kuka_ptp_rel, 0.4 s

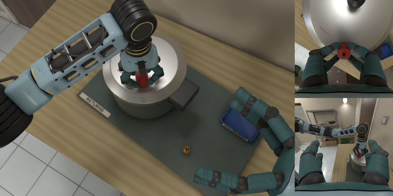R joints 33 19 -1 102 -74 89 -134, 475 -90 436, -1 100 -7, 100 1 -4, 112, tips 19 -66 131, 19 66 131, -19 66 131, -19 -66 131. L joints 66 12 -46 59 48 -106 163, 596 139 212, 0 0 -100, 68 -74 0, 20, tips 18 18 131, 19 -18 131, -19 -18 131, -19 18 131. Torso joints 794. Base. Camera 344 -61 807, 32 24 -92, 51 -86 -5

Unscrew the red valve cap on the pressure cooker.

L: PTP_REL {A1 -0.02, A2 0.03, A3 0.01, A4 0.07, A5 0.01, A6 -0.02, A7 0.02}
L: GRIP(13.0)
L: SET_thumb({thumb_x 1.1, thumb_y -2.9, thumb_z 0.2})
L: SET_index({index_x 0.0, index_y 1.4, index_z 0.1})
L: SET_middle({middle_x 0.0, middle_y 6.0, middle_z 0.0})
L: SET_ring({ring_x 0.0, ring_y -6.0, ring_z 0.0})
